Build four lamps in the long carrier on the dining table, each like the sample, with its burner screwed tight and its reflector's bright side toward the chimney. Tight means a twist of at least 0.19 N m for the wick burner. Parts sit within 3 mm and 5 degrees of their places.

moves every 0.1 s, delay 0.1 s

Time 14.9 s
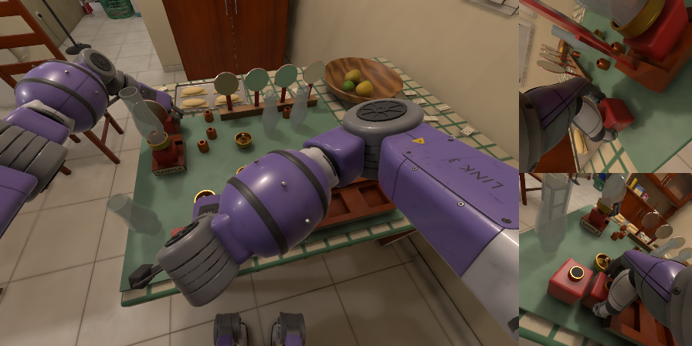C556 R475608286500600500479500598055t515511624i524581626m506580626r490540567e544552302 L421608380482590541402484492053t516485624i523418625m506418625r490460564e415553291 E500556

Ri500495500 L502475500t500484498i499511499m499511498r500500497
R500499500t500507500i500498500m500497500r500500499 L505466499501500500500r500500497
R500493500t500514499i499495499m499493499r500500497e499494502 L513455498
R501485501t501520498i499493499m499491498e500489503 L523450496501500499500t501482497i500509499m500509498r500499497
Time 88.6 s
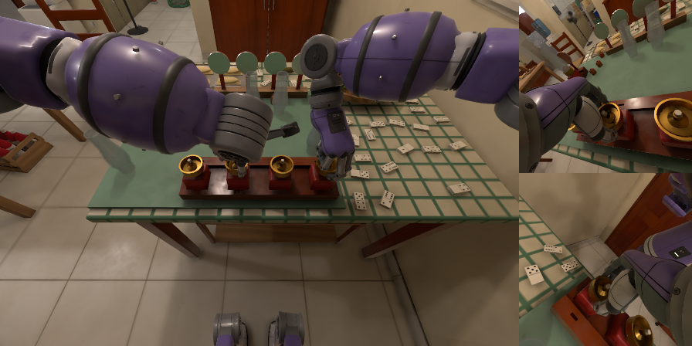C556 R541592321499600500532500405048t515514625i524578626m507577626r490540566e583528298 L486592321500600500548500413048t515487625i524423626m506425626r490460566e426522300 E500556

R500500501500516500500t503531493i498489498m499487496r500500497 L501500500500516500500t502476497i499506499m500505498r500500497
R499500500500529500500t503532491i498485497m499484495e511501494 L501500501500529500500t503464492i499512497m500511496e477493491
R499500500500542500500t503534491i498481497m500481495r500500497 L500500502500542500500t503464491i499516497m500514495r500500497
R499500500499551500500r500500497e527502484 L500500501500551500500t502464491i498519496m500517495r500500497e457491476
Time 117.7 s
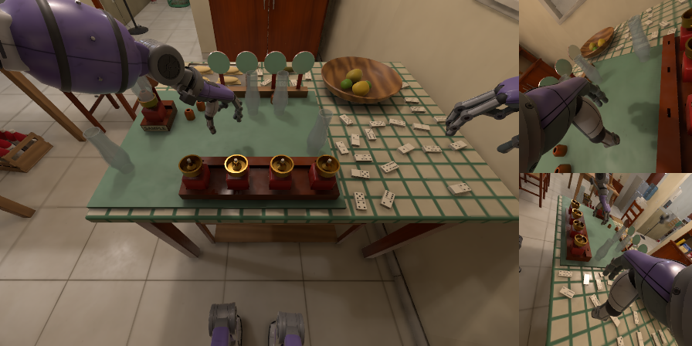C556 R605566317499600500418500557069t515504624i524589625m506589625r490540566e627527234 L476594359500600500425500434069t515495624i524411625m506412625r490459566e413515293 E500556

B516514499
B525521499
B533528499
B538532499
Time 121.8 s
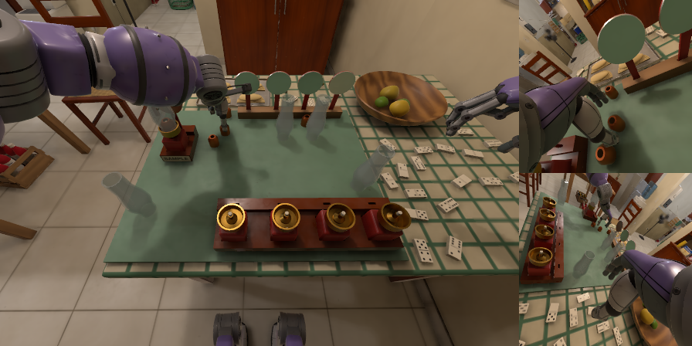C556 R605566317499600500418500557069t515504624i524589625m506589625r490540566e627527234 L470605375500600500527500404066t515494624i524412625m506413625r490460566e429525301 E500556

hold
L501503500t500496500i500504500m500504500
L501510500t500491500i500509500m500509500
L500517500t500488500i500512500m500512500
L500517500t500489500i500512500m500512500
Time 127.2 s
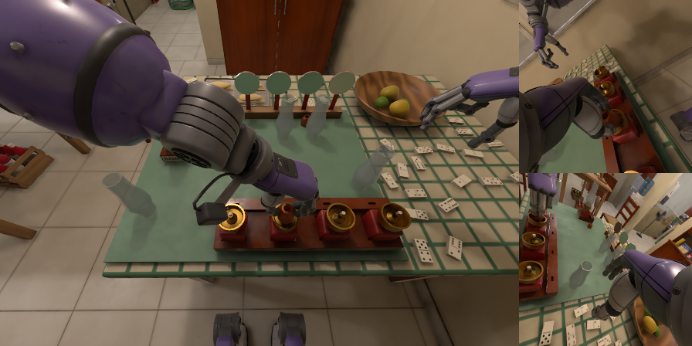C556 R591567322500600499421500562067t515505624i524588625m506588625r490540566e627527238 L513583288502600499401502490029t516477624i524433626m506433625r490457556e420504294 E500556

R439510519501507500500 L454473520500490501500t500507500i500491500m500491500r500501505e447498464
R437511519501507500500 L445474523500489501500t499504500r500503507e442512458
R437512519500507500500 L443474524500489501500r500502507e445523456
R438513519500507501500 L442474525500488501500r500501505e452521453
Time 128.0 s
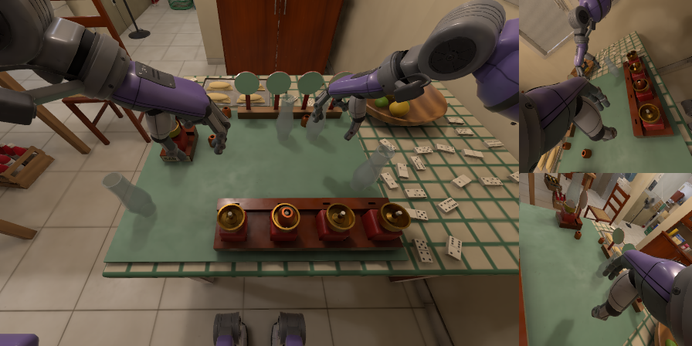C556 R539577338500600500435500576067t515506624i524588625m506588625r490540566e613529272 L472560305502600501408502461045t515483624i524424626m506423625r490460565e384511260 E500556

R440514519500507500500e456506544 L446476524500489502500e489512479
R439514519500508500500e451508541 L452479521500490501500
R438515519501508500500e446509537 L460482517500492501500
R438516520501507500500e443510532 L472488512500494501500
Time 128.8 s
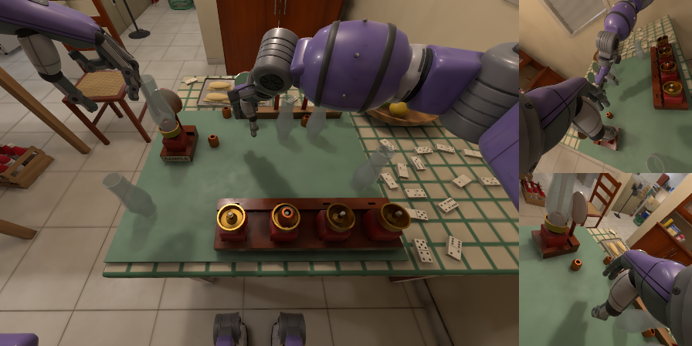C556 R488589353500600500451500587067t515506624i524588625m506588625r490540566e570535303 L442546318500600500418500442045t515483624i524424626m506423625r490460566e379516248 E500556

R446521518501507500500e436512503
R459524514501505500500e448511498 L500500500
R471525510501504500500
R487521506
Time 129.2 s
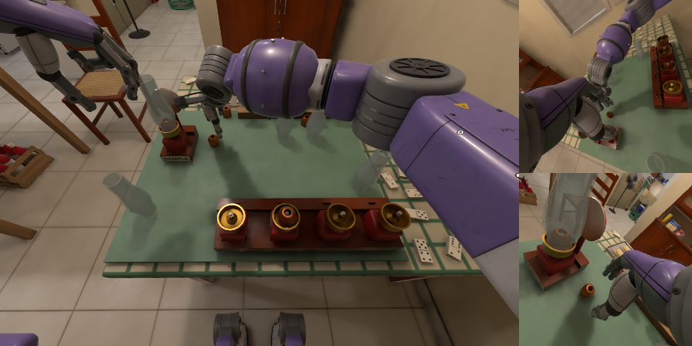C556 R466598360500600499459501591067t515506624i524588625m506588625r490540566e543541304 L441546318500600500418500442045t515483624i524424626m506423625r490460566e379516248 E500556

R496516502
R502509501
hold
hold
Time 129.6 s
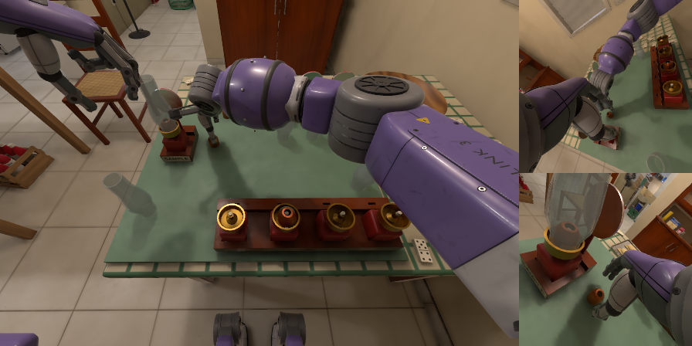C556 R462605361500600500461500592067t515506624i524588625m506588625r490540566e537545303 L441546318500600500418500442045t515483624i524424626m506423625r490460566e379516248 E500556

R500500500
R500502500t500503500i500497500m500497500 Lt500502500i500497500m500497500
R500509500t500509500i500491500m500492500 L501498502500499500500t500508500i500492500m500492500
R500516500t500512500i500487500m500488500 L502497505500498500500t500511500i500489500m500490500
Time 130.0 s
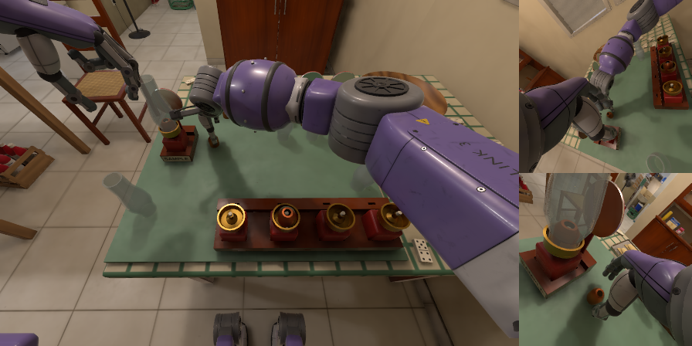C556 R462606361500600500461500592064t515507624i524586625m506586625r490540566e538545303 L441546318500600500418500442047t515484624i524422626m506422625r490460566e379516248 E500556

R500517500t500512500i500488500m500488500e497514496 L504499510499494500500m500492500
R500512501t500510500i500488500m500488500e498513496 L505502515499491499500
R500507500t500509500i500488500m500488500 L507507521498487498500
Rt500509500i500489500m500489500 L509510526498485498500
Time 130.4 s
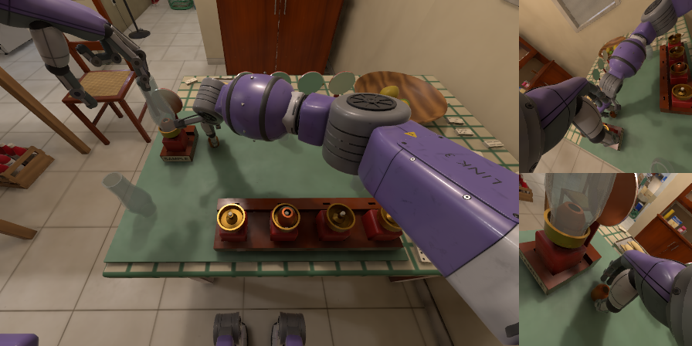C556 R462611361500600500461500592038t515520624i524573625m506573626r490540566e536549302 L443546322500600499423500436066t515494624i524413626m506413625r490460566e380515251 E500556

Rt500510500i500495500m500494500 L510514531499482498500
Rt500502499i500499499m500499499 L511517535499480498500
Rt501508497i499496498m500497497r500500498 L512520536499479497500
Rt502514495i499492497m500493496r500500497 L513521538498478497500
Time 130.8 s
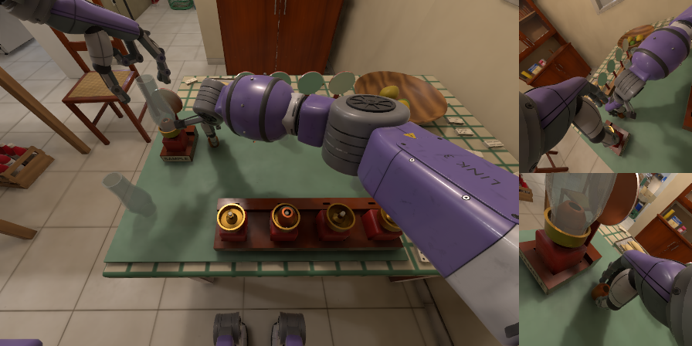C556 R462612361500600500461500592027t515524625i524566625m506566626r490540566e536550301 L448552336505600496444500417067t515494624i524412626m506412625r490460566e384513260 E500556

R502496498500499500500t502516496m500492497 L513522538499477497500e518493527
R506492495500496500500t501516496i499491498r500500497 L513521537500478497500
R515488487500491500500r500500497 L513522537500478497500
R525487478500486500500m499493498 L513523537500478497500
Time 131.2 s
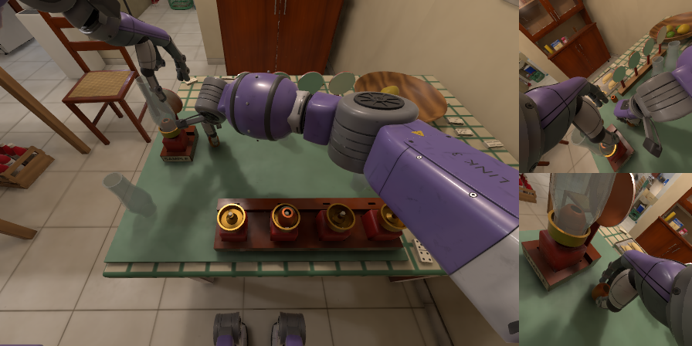C556 R464610360500600500457500590025t515525624i524565625m507565625r490540562e539549302 L453561352510599497473500404067t515494624i524412626m506412625r490460566e391511271 E500556

R535483469500480500500r500500497 L513523537500478496500
R541480462499476500500 L513524536501478496500
R545478458499474500500t502516496r500501497e568484491 L512524536501478497500e530505528
R545477456499473500500e564481486 L512524535501478497500e533506527
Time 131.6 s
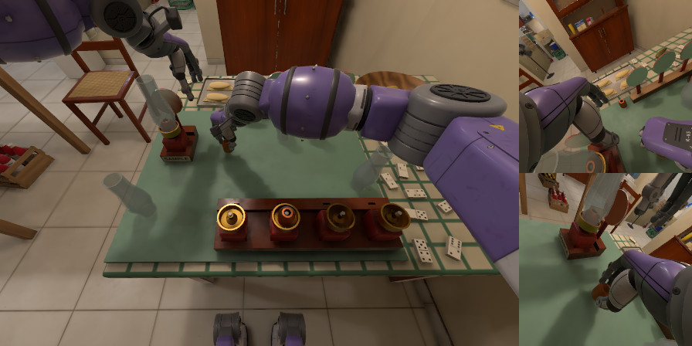C556 R478603347500600501433500574025t515525624i524565625m506565625r490540559e562547302 L459571367516599500504500400067t515494624i524412626m506412625r490460566e401513284 E500556

R547476455499472500500e562480480 L512525535501478497500
R547477456498472500500r500501499 L512526534502479497500
R547477457498472500500 L511527534502480497500
R547477456499472500500 L511530533502480497500
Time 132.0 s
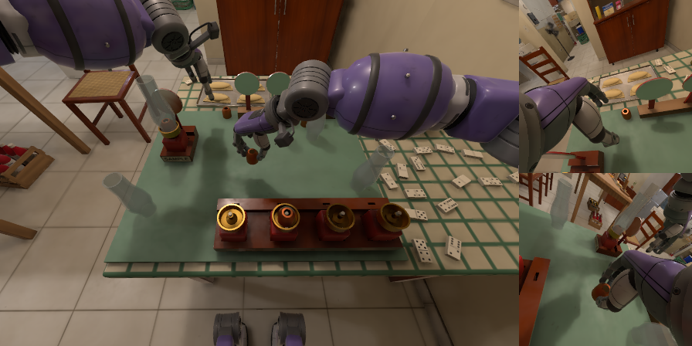C556 R498593328500600501410500543025t515525624i524565625m506565625r490542557e587539295 L464582382520598507534500406067t515494624i524412626m506412625r490460566e416517295 E500556

R546477456499472500500r499501499 L511530530502482498500
R546477457499472500500 L509530527502483499500
R547476456499471500500 L507530521502486499500
R547477456499472500500 L505528514501491499500
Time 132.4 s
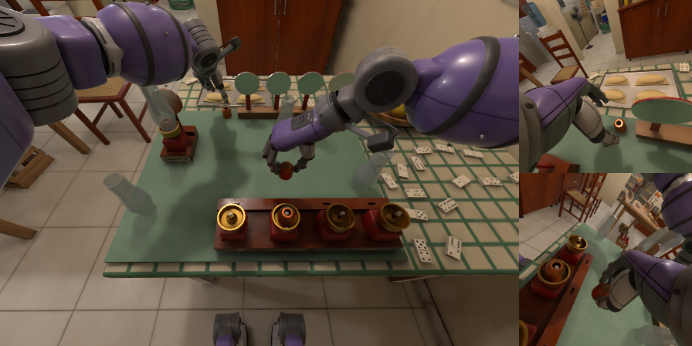C556 R515585313500600501400500510025t515525624i524565625m506565625r489543556e606535281 L467593393521597513554500416067t515494624i524412626m506412625r490460566e434528302 E500556

R545478457499473500500 L502524508501495499500
R543480459499474499500 L501521504
R536489466499478499500 L500515501
R528499474498483500500 L500510500
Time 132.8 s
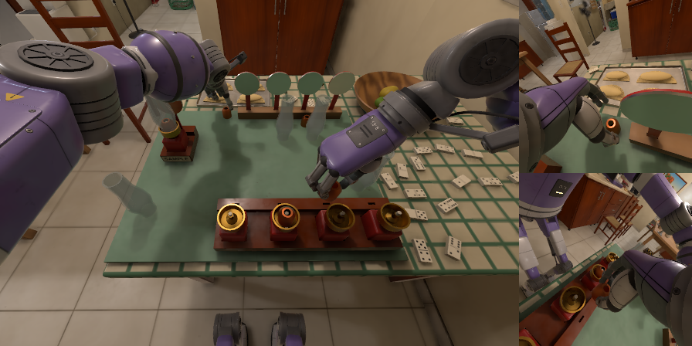C556 R536575293500600501405500468025t515525624i524565625m506565625r489543556e618532265 L469604397521597516562500421067t515494624i524412626m506412625r490460566e443536304 E500556

R515508486498490500500e506499488
R505512495e502498497
R501509500e500500501 Le501496501
R500503500 L499500500
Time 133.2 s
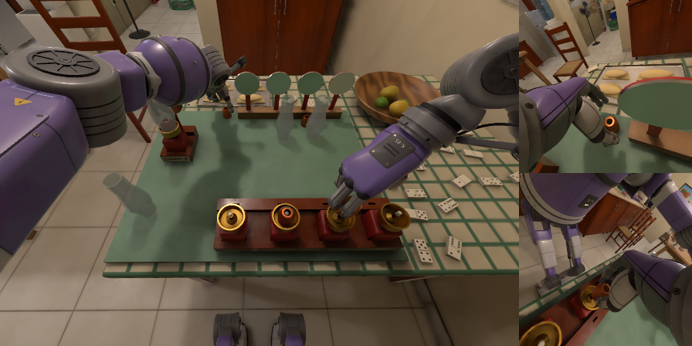C556 R541578288500600500410500456025t515525624i524565625m506565625r489543556e621530259 L469605397521597516562500421067t515494624i524412626m506412625r490460566e444537304 E500556

hold
hold
L500509500t500497500i500502500m500503500
L500517500t500491500i500508500m500508500
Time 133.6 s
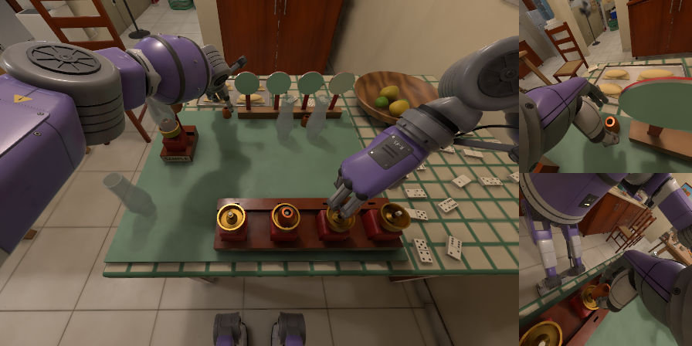C556 R541579288500600500410500457025t515525624i524565625m506565625r489543556e621531259 L469605397521597516562500421067t515494624i524412626m506412625r490460566e444537304 E500556

L500519500t500488500i500511500m500512500
L500512501t500489500i500511500m500512500
L500507500t500490500i500512500m500512500
Lt500490500i500513500m500512500
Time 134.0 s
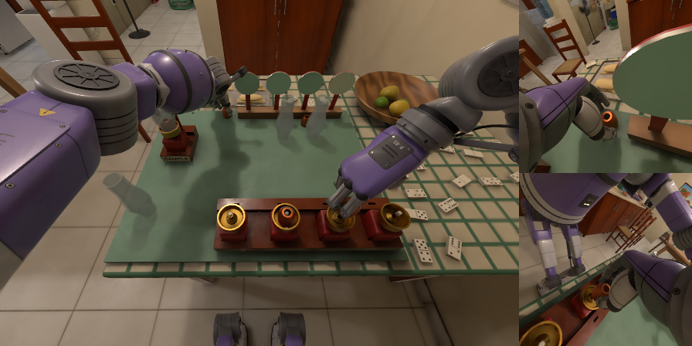C556 R541579288500600500410500457025t515525624i524565625m506565625r489543556e621531259 L469612398521597516562500421042t515482624i524424626m506425625r490460566e447541303 E500556

Lt500491500i500512500m500511500
Lt500490500i500506500m500505500
Lt500498499i500501499m500501499
L500499500t501491497i499504498m500503498r500500498
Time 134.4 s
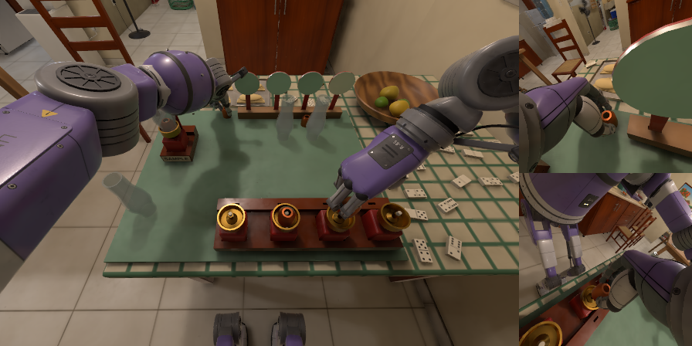C556 R541579288500600500410500457025t515525624i524565625m506565625r489543556e621531259 L469612398521597516562500421027t515476625i524434626m506434626r490460566e447542303 E500556

L500494499t501485495i498508497m500508496r500500497
L501487496500502500500t501483496
L502481486500508500500t501483496i499509498m500509497r500500497
Rt503516496i498491497 L503477474500515501500r500500497
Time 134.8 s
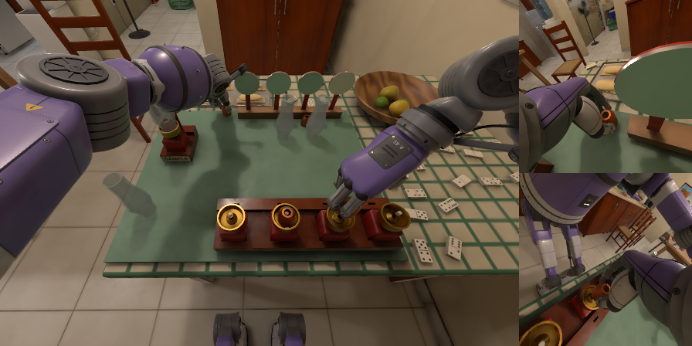C556 R541579288500600500410500457025t515525624i524565625m506565625r489543556e621531259 L469609396521597516560500420025t515475624i524435625m506434625r490460563e444540303 E500556

L505475460500523500500e444465488
L507476449499529500500r500500497
L508476439499534500500
L509478437499536500500r500499497e450478473
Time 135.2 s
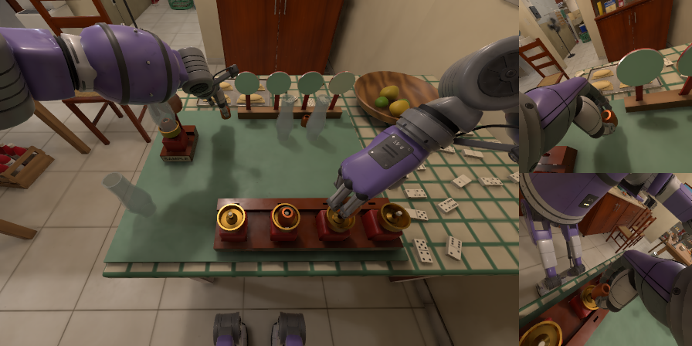C556 R541579288500600500410500457025t516525624i524565625m506564625r489543556e621531259 L472598378524597508529501404025t515475624i524435625m507434625r490460560e423527299 E500556

L510479436499537499500e457479472
Rt501516496m500494498 L511481436499537499500e464482473
Re500499500 L511481434499538500500r500499498e470483473
L511481433499538500500e476483475
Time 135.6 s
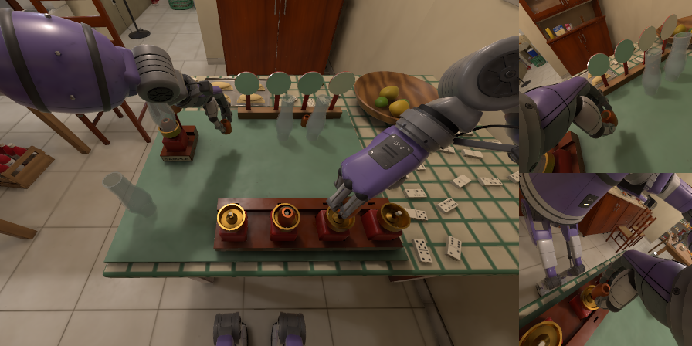C556 R541579288500600500410500457025t516525624i524565625m506564625r489543556e621531259 L476590351525597495477501403025t515475624i524435625m507434625r490459557e404519287 E500556

L511482434498538500500e480490478
L512481434499538500500e482496480
L512481434499539500500e484502483
L511482435499538500500e488504487
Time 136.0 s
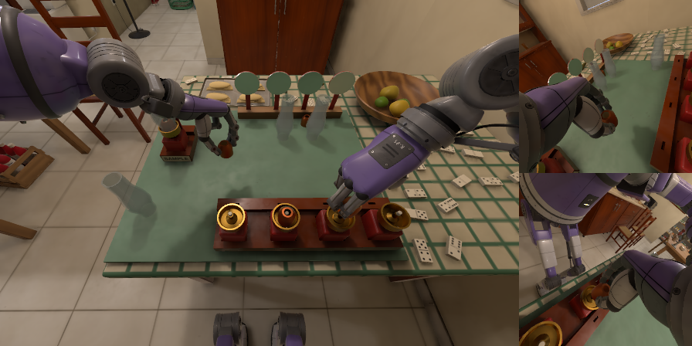C556 R541579288500600500410500457025t516525624i524565625m506564625r489543556e621531259 L481582324518597483431500427025t515475624i524435625m507434625r490458556e395514277 E500556

Rt500516497 L512482434498538499500e493503492
L512482436499537499500
L510489446499532500500
L508500456499526500500
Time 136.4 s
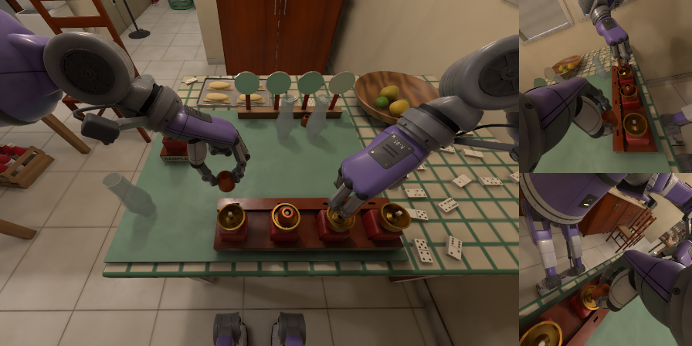C556 R541578288500600500410500457025t515525624i524565625m506565625r489543556e621531259 L485575297507597476404500472025t515475624i524435625m507434625r490458556e392515273 E500556

L505509474499515500500t503483496r499499500
L502513489499506500500
L500510498
hold
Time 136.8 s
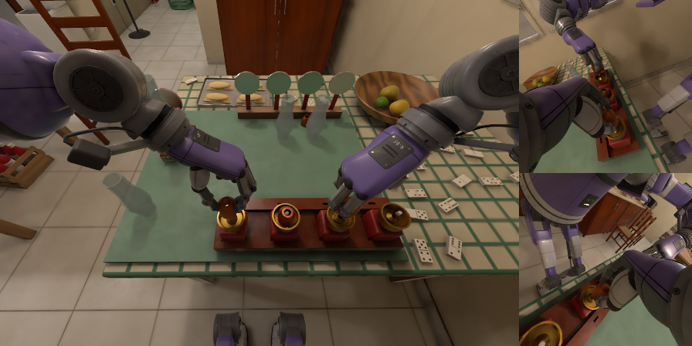C556 R541579288500600500410500457025t515525624i524565625m506565625r489543556e621531259 L486578287502597475401500490025t516475624i524435625m507435625r489457556e393517275 E500556

hold
hold
R499507500500500499500 L501507500502500500500e501497501
R498514500500500498500 L501514500503500500500
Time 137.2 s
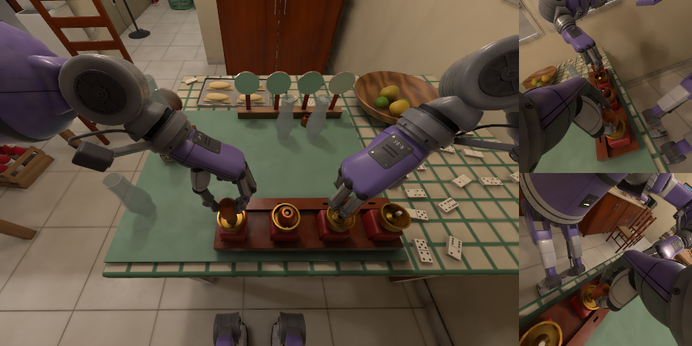C556 R541579288500600500410500457025t515525624i524565625m506565625r489543556e621531259 L487579288502597475401500490025t516475624i524435625m507435625r489457556e393518276 E500556

R498518500 L500518500503500500500
R499518500 L500518500t501483495
R500515500 L500516500
R500511500 L500511500
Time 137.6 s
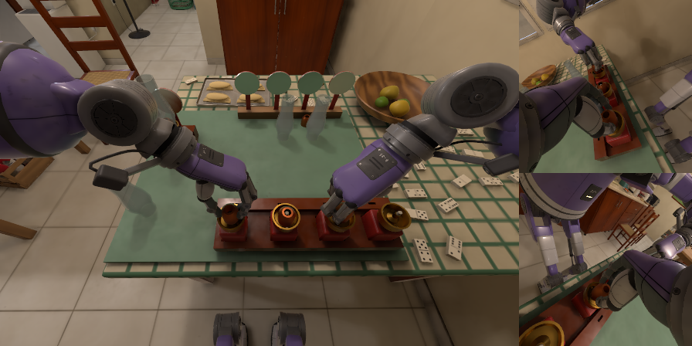C556 R541586288502600499410501457025t515525624i524565625m506565625r489543556e620533260 L487586288502597478401500490025t516475624i524435625m507435625r489457556e394519277 E500556

R500507500 L500507500
R500504500 L500504500
hold
hold
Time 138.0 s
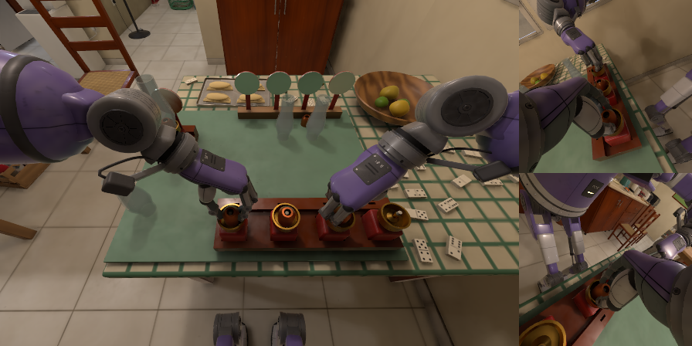C556 R541588288502600500410501456025t515525624i524565625m506565625r489543556e620534260 L487588288503598478401500490025t516475624i524435625m507435625r489457556e394521277 E500556

hold
Rt501508498i499495499m500497499 L499501500t500491498i499504499m500504499
R500498501t499500500i500499500m500499500 L499500500t500499500i500501500m500501500
R500493501t500499500i500501500m500501500 L500494500t500501500i500499500m500499500
R500486502500501500500t500499500i500502500m500502500 L500487501t500501500i500498500m500498500
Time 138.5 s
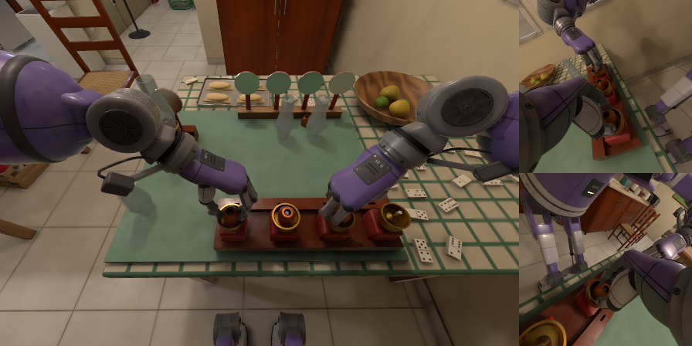C556 R541588288502600500410501457026t515524624i524565625m506565625r489543556e620534260 L487588288503598478401500490026t516476624i524435626m507435625r489457556e394521277 E500556

R502478509499505500500t500499500i500503500m500503500 L502478509499497500500t500501500i500497500m500498500
R505473519498510500500t500498500i500503500m500503500 L505473520499492500500t500502500i500497500m500497500e503486501
R509478539495521500500t500493500i500508500m500509500r500499504 L510477539498484499500t500508500i500490500m500491500r500501504e509485507
R513487555493530500500t500495500r501498506 L514486554497478498500t500506500i499492500r500501505e514490513
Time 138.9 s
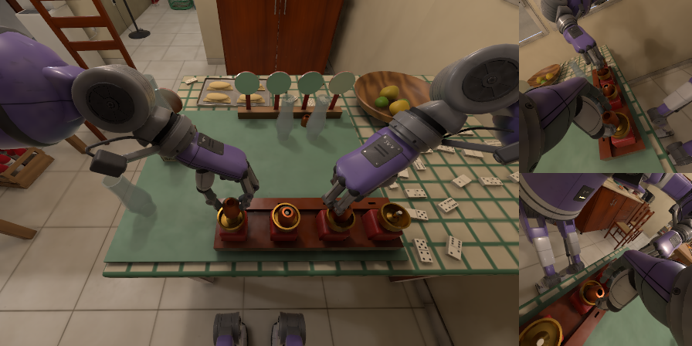C556 R542580292501600498407501463031t514522625i524568625m506568626r489543556e620532260 L488581292504597477401500485031t516478624i525432626m507432625r489457556e394518277 E500556

R515491566492535500500i500506500r501497507 L516491564497474498500t499503500r501501505e518493517
R516490569493536501500r500499505 L516490567498473497500r501501505e522489518
R517490569493537502500m500501500r500500504 L516489568498472497500r500501505
R517491568494537503500 L516490567498472496500r500501504
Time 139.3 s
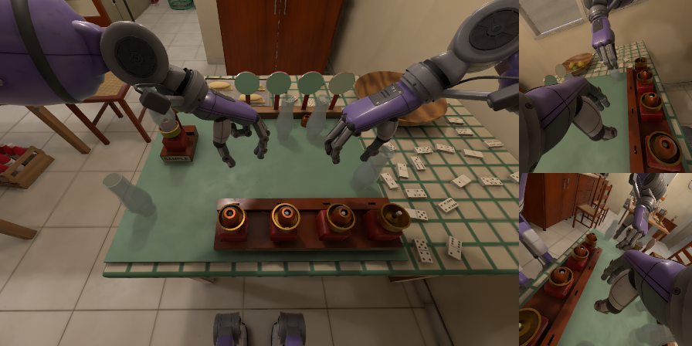C556 R547575317498599487400499509044t514517625i524576625m506576626r490540563e617531266 L494575316515596476412501452044t515483625i524424626m507424625r490458562e401513283 E500556

R517491568495537504500r500500502e488495518 L517491566499473496500e530489518
R517490570495538505500e487494520 L517491567500472496500e534486519
R518491568496538506500e485495520 L517490567500472496500e539486518
R518491567497538506500e483496521 L516490566500472496500e543487517
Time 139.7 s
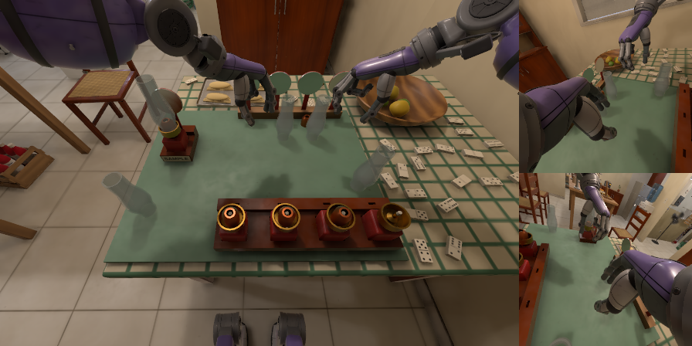C556 R554570345483597482419497559045t514517625i524576625m506576626r490540566e612529274 L501571344528594482438504422044t515483625i524424626m507424625r490459566e414509291 E500556

R517491566498537506500e481495522 L516490565501472496500e547488516
R517492566499537507500e477495524 L517490565501472496500e552494515
R516492564500536507500 L517490564502473497500e553503514
R515494561501535506500 L517493561502475497500e552518514
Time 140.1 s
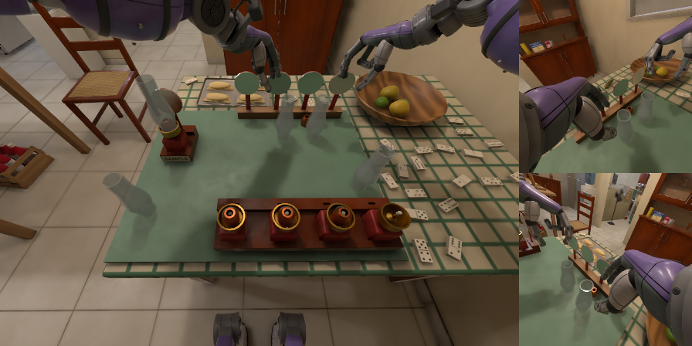C556 R560566373466594491461495592045t514517625i524576625m506576626r490540566e604527284 L508567372539592494473505404044t515483625i524424626m507424625r490459566e433505299 E500556

R512501551501529505500 L514501551502479497500e546529513
R509510538502522504500 L509512538502483498500
R505516521501513502500 L505517521501490499500
R502515507 L502515507
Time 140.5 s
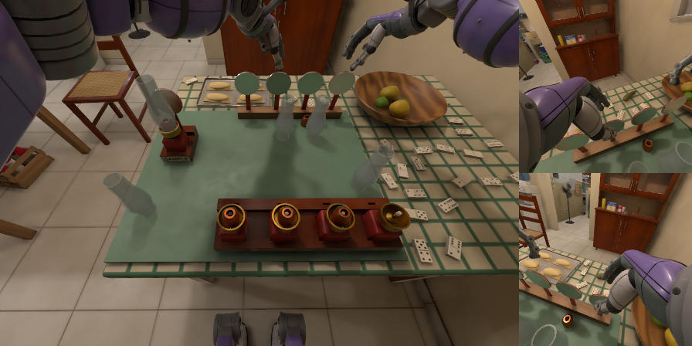C556 R565567394458590507501493600045t514517625i524576625m506576626r490540566e592527293 L514567393542590508503507400044t515483625i524424626m507424625r490459566e452515304 E500556

R501510501501501499500 L500510501
R499504500
hold
hold
